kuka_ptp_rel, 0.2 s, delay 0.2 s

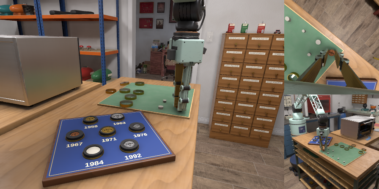R joints 12 60 74 0 46 48, 965 -192 905, 0 0 -100, -86 -51 0, 30. Torso joints 219. Base. Camera 291 -255 1155, 90 29 -31, 32 -95 2

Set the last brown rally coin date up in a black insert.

PTP_REL {A1 -0.24, A2 -2.57, A3 4.38, A4 0.36, A5 -1.65, A6 4.31}
GRIP(24.5)
